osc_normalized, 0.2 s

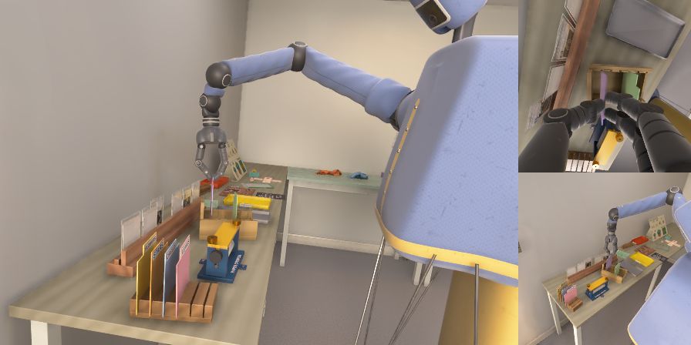R 737 -140 220, -12 4 -99, -89 -44 9, 0, tips 0 -11 176, 15 9 178, -15 9 178. Camera 299 844 428, 25 -95 -17, -96 -27 9

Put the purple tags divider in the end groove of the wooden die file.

[-0.001, -0.011, -0.037, 0.000, 0.000, 0.000, 1.00, 0.000, 0.000, 0.000, 0.000, 0.000, 0.000, 0.000, 0.000, 0.000]
